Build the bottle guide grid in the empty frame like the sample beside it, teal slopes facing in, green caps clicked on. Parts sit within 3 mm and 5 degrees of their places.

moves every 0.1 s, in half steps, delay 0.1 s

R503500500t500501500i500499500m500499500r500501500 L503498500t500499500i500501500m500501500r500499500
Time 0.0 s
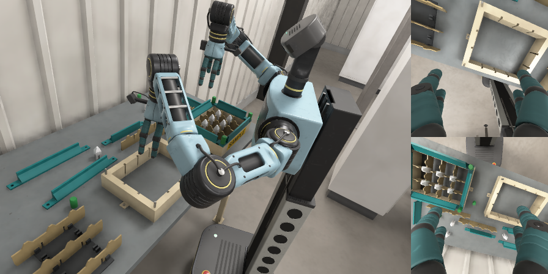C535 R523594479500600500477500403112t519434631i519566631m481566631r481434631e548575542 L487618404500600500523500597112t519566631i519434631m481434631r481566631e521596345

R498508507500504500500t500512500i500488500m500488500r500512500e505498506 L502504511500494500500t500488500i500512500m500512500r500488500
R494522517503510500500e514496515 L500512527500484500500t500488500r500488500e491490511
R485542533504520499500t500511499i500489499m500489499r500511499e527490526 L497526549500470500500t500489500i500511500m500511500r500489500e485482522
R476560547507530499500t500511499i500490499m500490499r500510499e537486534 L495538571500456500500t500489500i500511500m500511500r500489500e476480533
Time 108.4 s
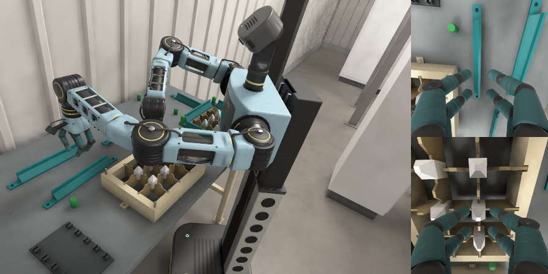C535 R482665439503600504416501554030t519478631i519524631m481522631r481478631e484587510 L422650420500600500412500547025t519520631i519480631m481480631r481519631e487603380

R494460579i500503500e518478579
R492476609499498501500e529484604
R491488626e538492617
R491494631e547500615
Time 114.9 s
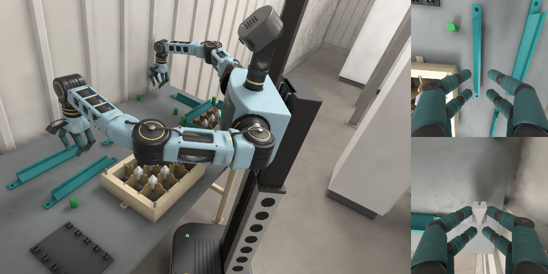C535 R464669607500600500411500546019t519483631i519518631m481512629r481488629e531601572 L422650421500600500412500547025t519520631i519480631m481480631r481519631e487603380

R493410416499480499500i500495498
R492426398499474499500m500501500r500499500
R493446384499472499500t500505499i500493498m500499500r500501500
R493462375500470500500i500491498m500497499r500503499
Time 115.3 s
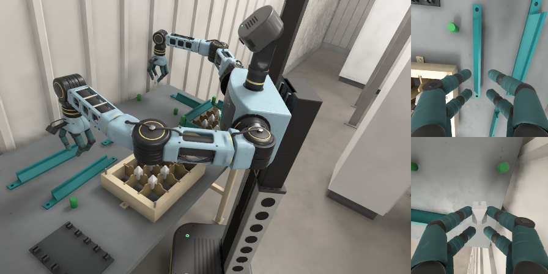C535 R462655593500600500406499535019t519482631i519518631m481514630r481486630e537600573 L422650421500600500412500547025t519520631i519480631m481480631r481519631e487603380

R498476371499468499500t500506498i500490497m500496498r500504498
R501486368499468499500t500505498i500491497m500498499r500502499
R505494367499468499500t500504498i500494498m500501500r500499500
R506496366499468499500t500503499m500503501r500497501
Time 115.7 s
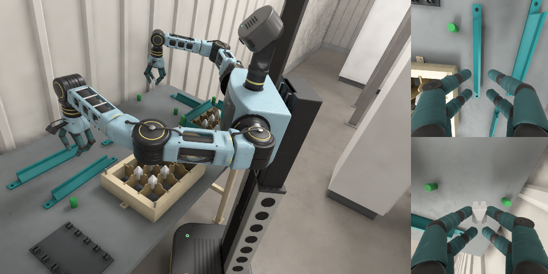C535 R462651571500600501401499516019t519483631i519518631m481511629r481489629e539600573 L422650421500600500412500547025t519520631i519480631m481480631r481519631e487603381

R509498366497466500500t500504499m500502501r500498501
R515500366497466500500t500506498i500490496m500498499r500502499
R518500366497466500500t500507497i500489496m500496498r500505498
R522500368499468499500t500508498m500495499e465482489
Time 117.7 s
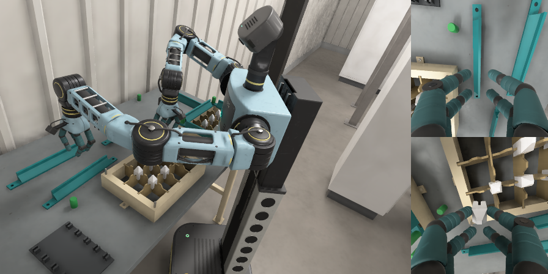C535 R490652462497600502432500427019t519482631i519518631m481514630r481487630e494582538 L422650420500600500412500547025t519520631i519480631m481480631r481519631e487603381

R557530400496472498500e463502395
R550538418496478498500t500504499i500493498m500499500r500502500e472512406
R536540445497484500500t500506498i500490497m500496498r500504498e480520434
R522536468499490499500i500489497m500495498r500505498e487518460
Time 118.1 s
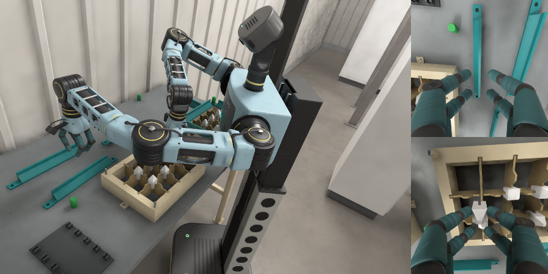C535 R499657445497600500444499417019t519483631i519518631m481515630r481486630e487581519 L422650420500600500412500547025t519520631i519480631m481480631r481519631e487603381

R512524486i500490497r500503499e492516486
Ri500491497m500499500
hold
Rt500505499i500492498m500501501r500499501
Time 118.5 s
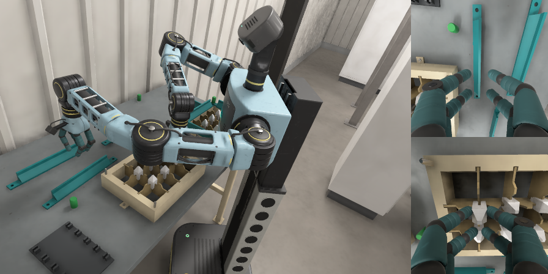C535 R501661443498600500447499415018t519483631i519517631m481511628r481490629e485584514 L422650420500600500412500547025t519520631i519480631m481480631r481519631e487603381

R503500500i500493498m500502501r500498501
Rt500504499r500498501
Rt500503499i500494498m500503501r500497501
R501500501i500495499m500503501r500497501
R503502503t500502499i500496499m500503501r500496501
Rm500503501
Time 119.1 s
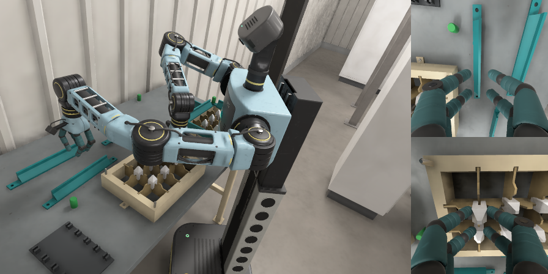C535 R501661443498600500447499415019t519482631i519518631m481514630r481486630e485584514 L422650420500600500412500547025t519520631i519480631m481480631r481519631e487603380

Rm500502500
Rt500504499i500493498m500498499r500502499
Rt500506498i500491496m500495498r500505498
Rt500507498i500489496m500493498r500506498
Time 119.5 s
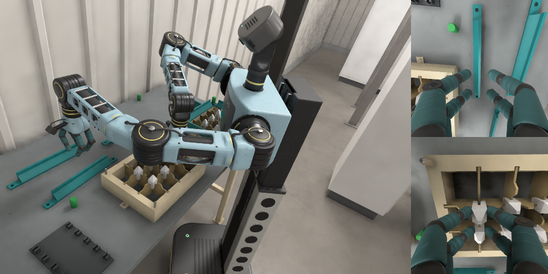C535 R501661443498600500447499415019t519482631i519518631m481515630r481485630e485584514 L422650420500600500412500547025t519520631i519480631m481480631r481519631e487603380

R501502501500500503500 L504508502
R500504503503500506500m500497499 L504528502
R500510503503500506500t500506498i500491497m500501500 L503550503
R501518501501500504500t500505499i500492498r500499501 L503570503
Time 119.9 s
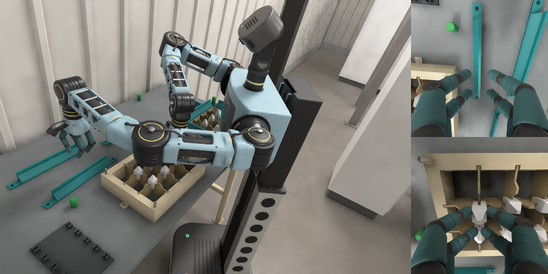C535 R501662443496600501447498415018t519483631i519517631m481510628r481490629e485584514 L422653421500600500412500547025t519520631i519480631m481480631r481519631e487604380

R503524500i500493498m500503501r500497501 L503578503
R503526500t500504499i500494498m500503501 L504576502
R503524500t500503499i500494498m500503501r500497501 L504570502
R500518500i500495499m500503501r500497501 L504566502
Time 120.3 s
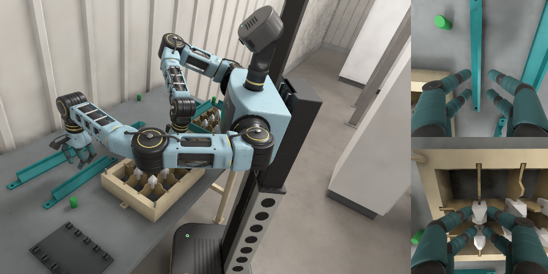C535 R501666443495600501447498415019t519483631i519518631m481512629r481488629e485585512 L422666421500600500412500547025t519520631i519480631m481480631r481519631e487610381

R503512500m500503501 L504560502t500495500i500505500m500505500r500495500
Ri500495498m500501500 L503548500
R503502500i500494498r500500499 L503534500t500495500i500505500m500505500r500494500
Rt500504499i500493498m500499500 L503516500t500495500i500505500m500505500r500494500
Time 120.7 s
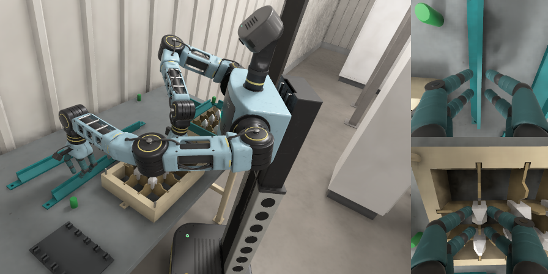C535 R501668443495600501447498415019t519483631i519518631m481515630r481486630e484587512 L422676421500600500412500547017t519516631i519483631m481484631r481516631e488614382

Ri500492497m500498499r500502499 Lt500495500i500505500m500505500r500494500
Rt500506498i500490497m500496499r500504499 Lt500495500i500505500m500505500r500494500
Lt500495500i500505500m500505500r500494500
Lt500495500i500505500m500505500r500499500
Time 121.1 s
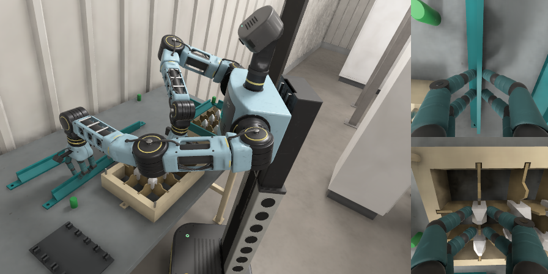C535 R501668443495600501447498415019t519483631i519517631m481512629r481488629e484587512 L422678421500600500412500547006t519510631i519489631m481489631r481510632e488615383

Ri500491497m500499500r500501500 Lt500498499i500503499m500504498r500495498
Rt500505498i500492497m500501500r500499500 Lt500494497i500511495m500511495r500488494
Rt500504499i500493498m500502501r500498501 Lt500489494i500517491m500518491r500481490
Rt500503499i500494498m500503501r500497501 L501498501t500488494i500519490m500519490r500479489
Rt500504499i500493498m500502501r500498501 Lm500519490
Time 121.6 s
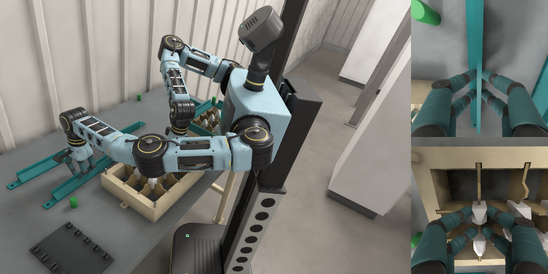C535 R501668443495600501447498415019t519483631i519517631m481512629r481489629e484587512 L422678421500600500412500547002t519509631i519491631m481490631r481508631e488615383

Rm500501500r500499500 Li500518491r500481490
L504498502
hold
Rt500503499i500495498
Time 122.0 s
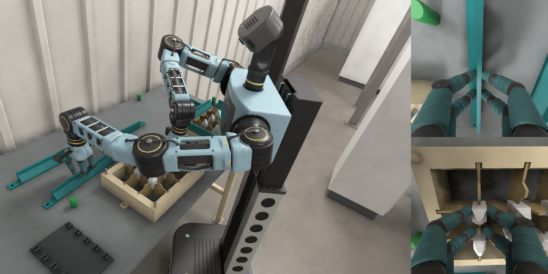C535 R501668443495600501447498415019t519482631i519517631m481513629r481487629e484587512 L422678421500600500412500547001t519508630i519491631m481491631r481508631e488615383

Rt500501500i500498500
Rt500499500i500501500m500501500r500499500
Rt500497500i500503500m500504500r500496500
Rt500495500i500505500m500505500r500495500
hold
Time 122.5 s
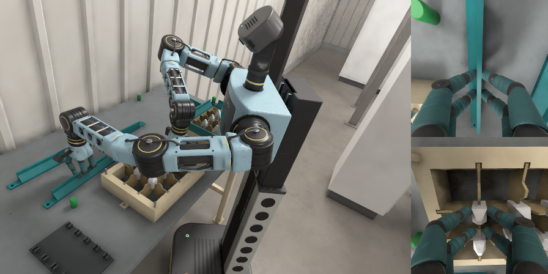C535 R501668443495600501447498415020t519482631i519518631m481514629r481486629e484587512 L422678421500600500412500547001t519508630i519491631m481491631r481508631e488615383

Ri500505500
R501500501t500495501i500506501
Rt500494501i500507501
R501498501i500508501
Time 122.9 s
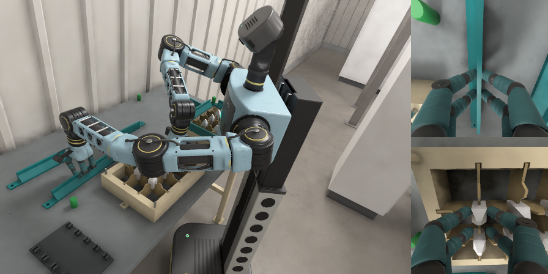C535 R501668443495600501447498415022t519481630i519518630m481518629r481482629e484587512 L422678421500600500412500547001t519508630i519491631m481491631r481508631e488615383

R503494500t500493501
R503486500t500493501i500509502
R501474501t500493501i500509502
R501452504t500494501i500508502
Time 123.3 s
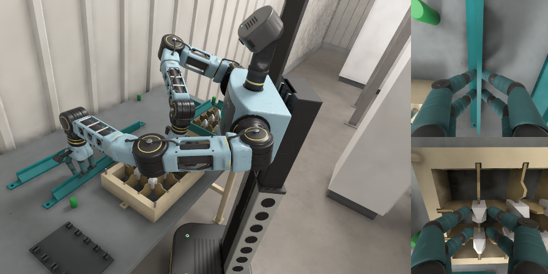C535 R501667443495600501447498415027t519478631i519521630m481518629r481482629e484586512 L422678421500600500412500547001t519508630i519491631m481491631r481508631e488615383

R498434513t500502501i500499501m500502502r500498502 L503496500
R487430542500496500500t500506499i500491498m500496500r500503500 L503486500
R476438577501492499500t500505499i500494499m500501501r500498501e530476597 L503472500
R465456606501490499500t500505498i500493498m500495499r500504499e544488623 L507450502
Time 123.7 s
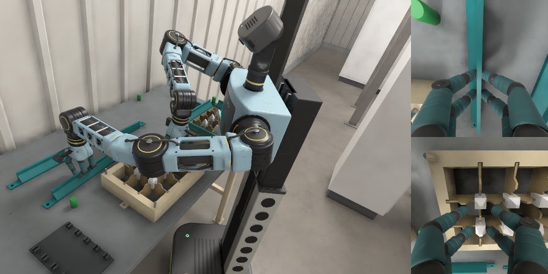C535 R500657445495600500447498415032t519476632i519524632m481519630r481482630e486582517 L422678421500600500412500547001t519508630i519491631m481491631r481508631e488615383

R460470619501490499500t500508498i500488497m500489497r500511497e555500632 L511428506
R459482623501490499500t500501500i500497500m500499500r500502500e565516631 L524406514500502500500
R459488623501490499500t500498501i500503501m500506501r500494501e573522620 L539396524
R459494623503488497500m500508502r500492502 L561404536499504499500
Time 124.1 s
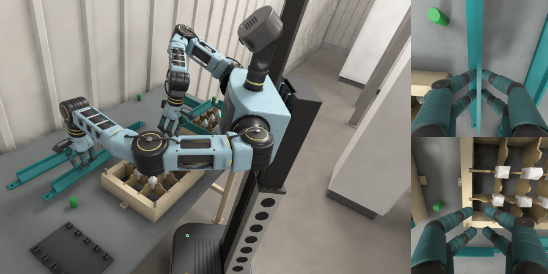C535 R492651465496600499452497412015t519483630i519514629m481512629r481488629e495582540 L423667422499600500412499547001t519508630i519491631m481491631r481508631e488611380

R459496623503488497500 L580420548
R459500623503488500500 L595448559500504497500
R459500623503490500500 L605470563500504497500
R459500623503490500500 L609488568500506497500
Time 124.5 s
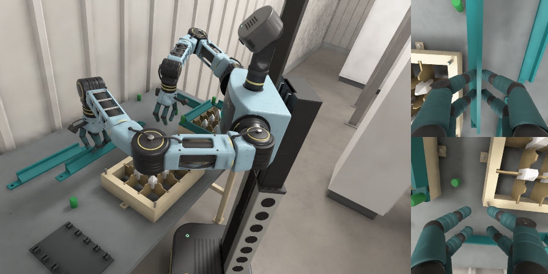C535 R485650486497600499459498409024t519480631i519520631m481519631r481481631e510588559 L435652430499600500413499549001t519508630i519491631m481491631r481508631e488606375

R459500623504490499500 L609498568500506497500
R459500623503488497500 L601504562
R457500622503488497500 L587508553502504496500
R457498622504488499500 L565512538
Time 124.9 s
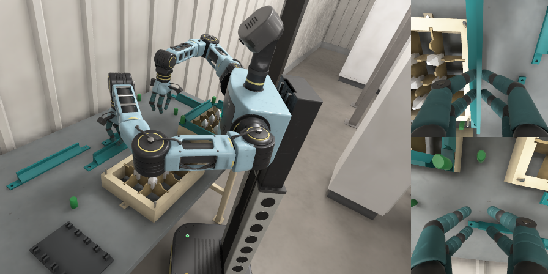C535 R477650507498600499465498406024t519480631i519520631m481519631r481481631e524595569 L453651442499600499414500552001t519508630i519491631m481491631r481508631e488608375

R457498622503490500500 L544514524
R459498623503490500500 L525512512
R460500622503490500500
R463500610504490499500
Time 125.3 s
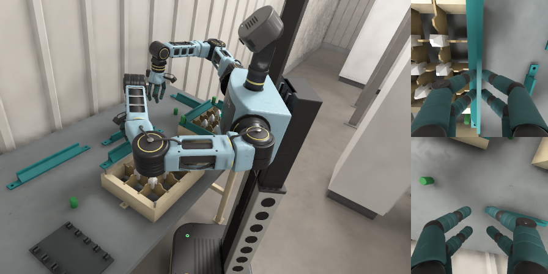C535 R469650529499600499471498404024t519480631i519520631m481519631r481481631e533598572 L462654448500600500415500553001t519508630i519491631m481491631r481508631e488610377

R467500596504490499500
R475498573
R484498550503496500500
R493498528
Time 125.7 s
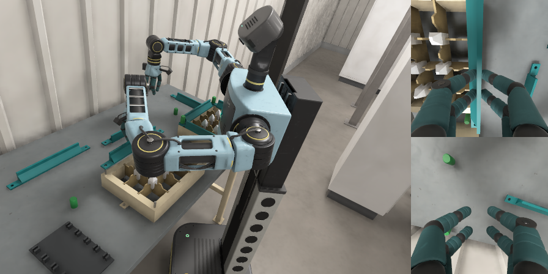C535 R462650546500600499477499403024t519480631i519520631m481519631r481481631e534599572 L462654448501600500415501553001t519508630i519491631m481491631r481508631e488610377

hold
hold
hold
hold
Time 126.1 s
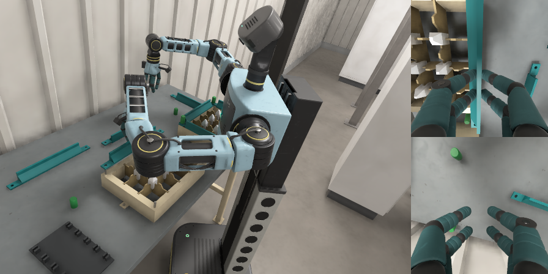C535 R461650550500600500478500403024t519480631i519520631m481519631r481481631e534599572 L462654448501600500415501553001t519508630i519491631m481491631r481508631e488610377

hold
hold
R502498496
hold
Lt500490495i500519490m500519490
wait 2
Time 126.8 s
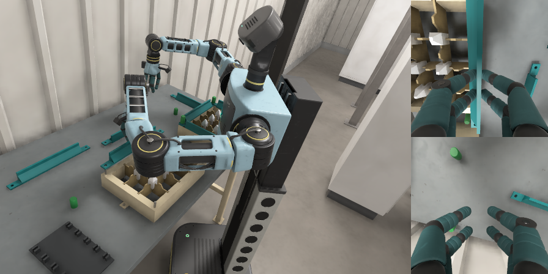C535 R461650550500600500478500403024t519480631i519520631m481519631r481481631e534599572 L462654448501600500415501553001t519508630i519491631m481491631r481508631e488610377

L501504499499502499500
L501510499
L501516499
L503520497
L502526496
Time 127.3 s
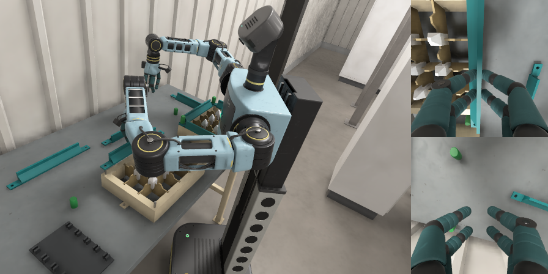C535 R461650550500600500478500403024t519480631i519520631m481519631r481481631e534599572 L462656448502600499415502553001t519509630i519491631m481491631r481508631e488610377

L502532496
L501530499
L503526497
L503516497
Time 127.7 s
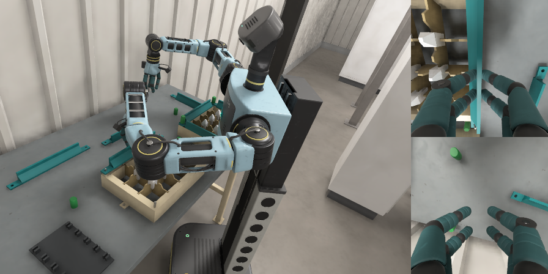C535 R461650550500600500478500403024t519480631i519520631m481519631r481481631e534599572 L462661448502600499415502553001t519508630i519491631m481491631r481508631e488613377

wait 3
Lt500495498i500510496m500510496r500490496
Lt500499500i500499500m500499500r500501500
Lt500502500i500498500m500498500r500502500
Lt500504500i500496500m500496500r500504500
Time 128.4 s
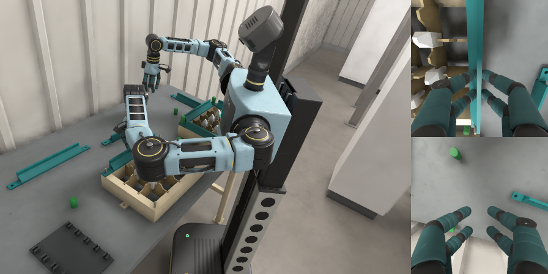C535 R461650550500600500478500403024t519480631i519520631m481519631r481481631e534599572 L462663448502600499415502553003t519509631i519490631m481490631r481509631e489614377

Lt500506500i500495500m500495500r500507500
hold
Lr500504500
Lr500501500
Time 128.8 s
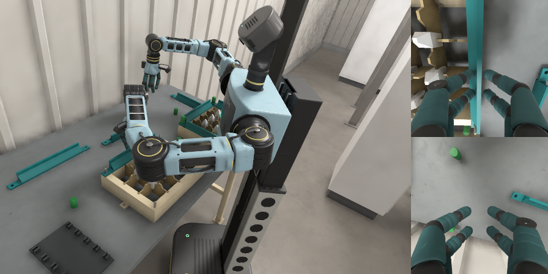C535 R461650550500600500478500403024t519480631i519520631m481519631r481481631e534599572 L462663448502600499415502553014t519515631i519485631m481485631r481515631e489614377

L501498499
L501494499
L501488499
L503478497
L500466489500498500500
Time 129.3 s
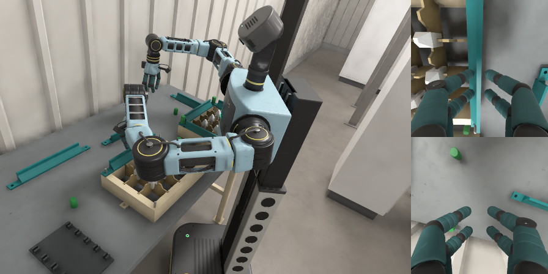C535 R461650550500600500478500403024t519480631i519520631m481519631r481481631e534599572 L462662448502600499415502553016t519516631i519484631m481484631r481516631e488613377

L494452473500492500500
L485448446500484500500t500504501i500496500m500496500r500504500
L475454414500476500500
L469466387500468500500t500503500
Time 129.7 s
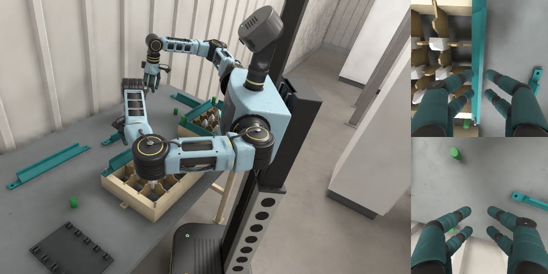C535 R461650550500600500478500403024t519480631i519520631m481519631r481481631e534599572 L461655444501600500413501550017t519517631i519483631m481483631r481517631e489610374

L464476376500464500500
L462486371500462500500
L464492373499462499500
L464496373497462500500
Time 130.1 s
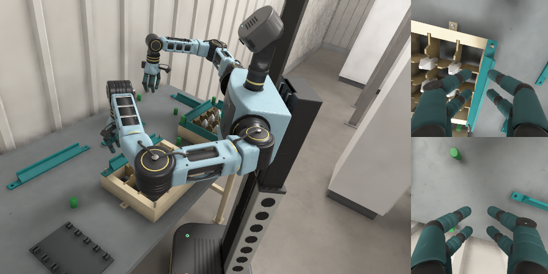C535 R461650550500600500478500403024t519480631i519520631m481519631r481481631e534599572 L455650424501600501405501531023t519520631i519480631m481480631r481520632e493609359

L464498373499462501500
L462500371499464501500
L462500371499464501500
L462500371499462501500
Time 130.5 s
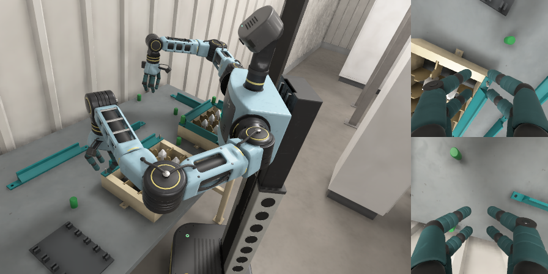C535 R461650550500600500478500403024t519480631i519520631m481519631r481481631e534599572 L448650402501600501400501509023t519520631i519480631m481480631r481520632e500608347

L464500373499462501500
L464500373499462501500
L464500373499464501500
L462498374499462501500
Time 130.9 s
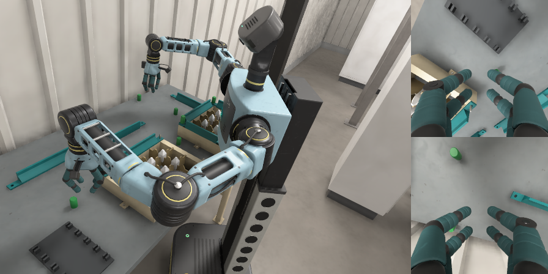C535 R461650550500600500478500403024t519480631i519520631m481519631r481481631e534599572 L441650379501600501401501486023t519520631i519480631m481480631r481520632e506607340

L462498374499462501500
L465498380499464501500
L469500393499468501500
L475498414497474503500
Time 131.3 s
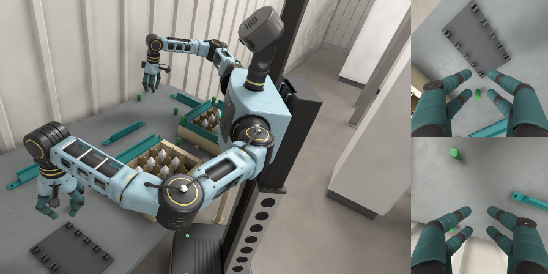C535 R461650550500600500478500403024t519480631i519520631m481519631r481481631e534599572 L435650357501600501407501464023t519520631i519480631m481480631r481520632e508606338

R503498500 L482498437497482503500
L489498461497488503500
hold
L500500494
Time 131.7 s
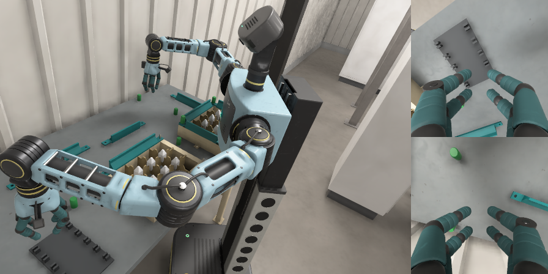C535 R461650550500600500478500403024t519480631i519520631m481519631r481481631e534599572 L431650345500600501412501452023t519520631i519480631m481480631r481520632e507605339

L501500499
hold
hold
B500501498
B499505492
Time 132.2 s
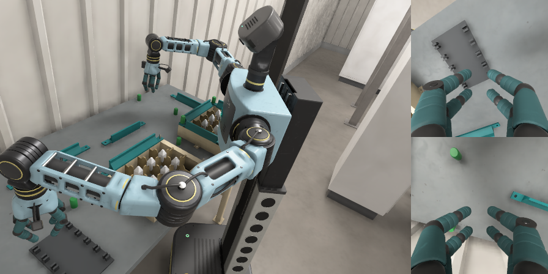C535 R461650550500600500478500403024t519480631i519520631m481519631r481481631e534599572 L430650344500600500413500451023t519520631i519480631m481480631r481520632e507605339

B498511482
B496517472
B495522464
B495528456
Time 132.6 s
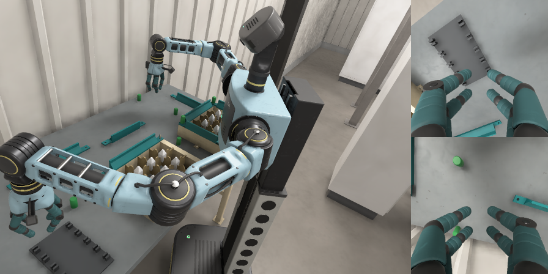C535 R467650551500600500473500404024t519480631i519520631m481519631r481481631e541599570 L426650347500600500411500455023t519520631i519480631m481480631r481520632e503605338

B495533447
B494537439
B493541433
R503498497 B492544428
